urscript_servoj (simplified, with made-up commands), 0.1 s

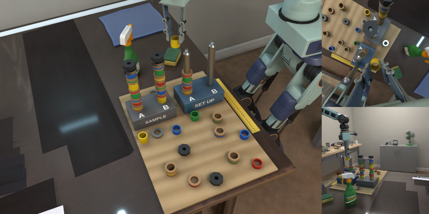R joints 11 27 23 89 -11 66 -35, 547 52 290, 1 0 -100, 76 -65 0, 32. Torso joints 381. Camera 767 851 834, -12 -67 -74, -96 26 -8
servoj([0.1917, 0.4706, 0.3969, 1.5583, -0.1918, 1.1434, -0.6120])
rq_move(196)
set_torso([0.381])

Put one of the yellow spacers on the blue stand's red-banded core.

servoj([0.1219, 0.4269, 0.3827, 1.5207, -0.1655, 1.2272, -0.4288])
rq_move(205)
